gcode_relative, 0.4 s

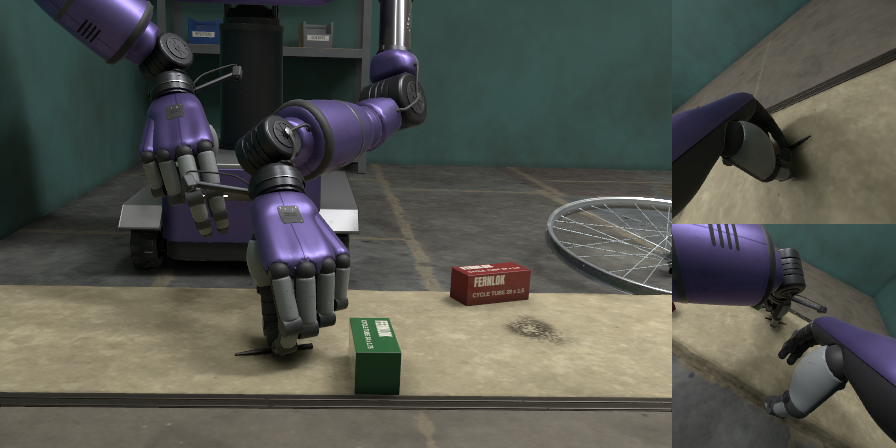R 638 -22 215, -5 24 -97, 100 9 -3, 95, tips 27 21 218, 41 142 219, 11 142 219, -17 70 116, -37 68 105. L 958 118 74, 6 2 -100, -94 -33 -6, 0, tips 29 -68 196, 32 -95 198, 11 -76 130, -17 -70 116, -37 -68 105. Camera 1966 148 488, -98 5 -21, 4 100 3

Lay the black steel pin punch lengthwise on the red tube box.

T1 G91 G1 X0.0 Y0.0 Z0.0 A0.0 B0.0 C0.0 S94.7
T2 G91 G1 X0.4 Y0.6 Z32.6 A0.0 B0.0 C0.0 S0.3
T2 M100 (thumb) 0.9 -3.3 -1.3
T2 M100 (index) 0.9 4.4 -1.4
T2 M100 (middle) 0.3 0.0 -8.8
T2 M100 (ring) 0.1 0.1 -8.2
T2 M100 (little) 0.6 -1.1 -5.9
